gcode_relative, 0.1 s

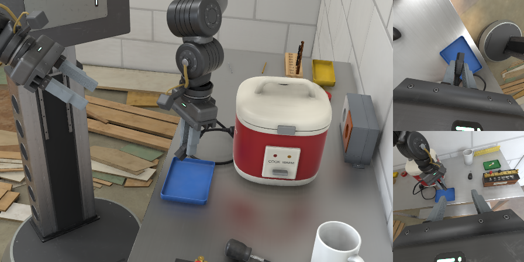R 540 -146 1158, 53 63 -57, 76 -65 0, 60. L 578 62 984, -1 -9 -100, -100 6 1, 18. Camera 1301 -465 1606, -67 51 -54, 58 81 4

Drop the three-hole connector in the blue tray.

T2 G91 G1 X10.6 Y-9.6 Z-1.1 A0.0 B0.0 C0.0 S0.0
